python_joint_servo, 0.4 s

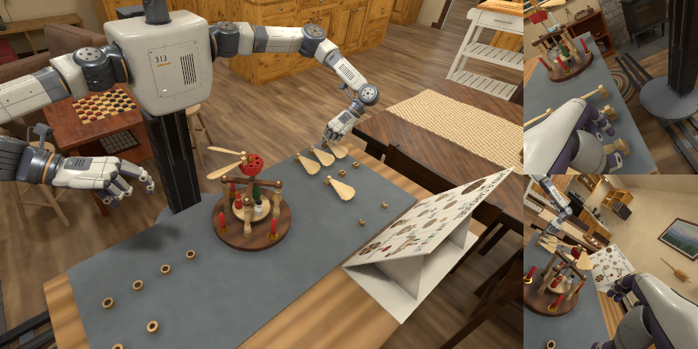R joints 71 80 -61 101 133 -56 -52, 517 -305 291, 19 36 -91, 43 81 41, 70, tips 15 4 124, 24 89 125, 7 89 126, -10 40 66, -21 39 60. L joints 77 72 -98 71 131 -85 -93, 425 460 57, -27 -2 -96, -4 100 -1, 12, tips 15 -28 124, 15 -66 125, 6 -44 74, -10 -41 66, -21 -39 59. Torso joints 708. Base. Camera 1019 -355 746, -57 46 -68, 61 79 2
right.servo_j([1.234, 1.396, -1.072, 1.766, 2.322, -0.977, -0.914])
right.gripper.move(0.070)
right.move_thumb(0.015, 0.004, 0.124)
right.move_index(0.024, 0.089, 0.125)
right.move_middle(0.007, 0.089, 0.126)
right.move_ring(-0.010, 0.040, 0.066)
right.move_little(-0.021, 0.039, 0.060)
left.servo_j([1.335, 1.257, -1.718, 1.241, 2.286, -1.478, -1.619])
left.gripper.move(0.012)
left.move_thumb(0.015, -0.028, 0.124)
left.move_index(0.015, -0.066, 0.125)
left.move_middle(0.006, -0.044, 0.074)
left.move_ring(-0.010, -0.041, 0.066)
left.move_little(-0.021, -0.039, 0.059)
torso.move(0.708)
base.move(0.000, 0.000, 0.000)

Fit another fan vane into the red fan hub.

right.servo_j([1.235, 1.395, -1.071, 1.765, 2.322, -0.978, -0.912])
right.move_index(0.024, 0.090, 0.125)
left.servo_j([1.309, 1.250, -1.717, 1.223, 2.302, -1.468, -1.642])
left.move_thumb(0.015, -0.029, 0.124)
left.move_index(0.015, -0.064, 0.125)
left.move_middle(0.006, -0.044, 0.073)
